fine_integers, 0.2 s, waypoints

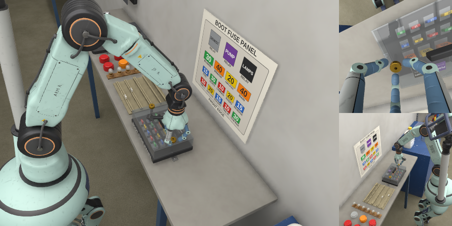R 408 -70 973, 1 0 -100, 79 61 1, 35, tips 0 -26 147, 22 13 147, -23 13 147. Base. Camera 44 -647 1753, 37 63 -69, 89 -44 7
40807,-6976,97336,13795,28123,26,3546,0,-2564,14656,2205,1285,14675,-2271,1273,14694,0,0,0

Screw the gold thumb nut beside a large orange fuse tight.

40830,-6978,97338,6721,30624,-7,3603,0,-2537,14654,2259,1323,14673,-2264,1259,14699,-11,11,0
